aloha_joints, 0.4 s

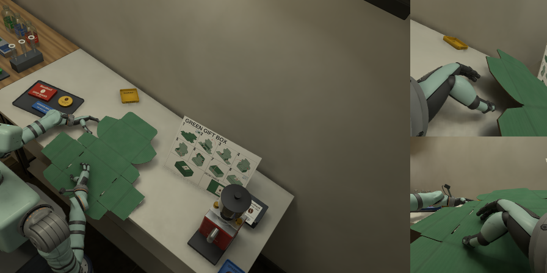R joints -2 14 -40 113 15 -20 54, 361 49 879, 21 85 -48, 92 0 40, 57, tips 15 5 104, 17 74 105, 2 74 105. L joints 28 22 -3 70 103 -53 26, 592 172 890, 9 -96 -28, -99 -11 7, 66, tips 13 0 104, 17 -78 105, 3 -79 105. Torso joints 280. Base. Camera -137 -732 2316, 59 24 -77, 57 -80 19
[0.491, 0.387, -0.055, 1.217, 1.801, -0.928, 0.451, 0.82, 0.013, 0.000, 0.104, 0.017, -0.078, 0.105, 0.003, -0.079, 0.105, -0.027, 0.252, -0.698, 1.976, 0.262, -0.341, 0.938, 0.70, 0.015, 0.005, 0.104, 0.017, 0.074, 0.105, 0.002, 0.074, 0.105, 0.280, 0.000, 0.000, 0.000]

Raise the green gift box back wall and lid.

[0.661, 0.313, -0.095, 0.961, 1.998, -1.138, 0.401, 0.82, 0.013, 0.000, 0.104, 0.018, -0.078, 0.105, 0.003, -0.078, 0.105, -0.024, 0.255, -0.699, 1.965, 0.254, -0.326, 0.929, 0.70, 0.004, 0.004, 0.103, 0.017, 0.074, 0.105, 0.003, 0.073, 0.105, 0.280, 0.000, 0.000, 0.000]
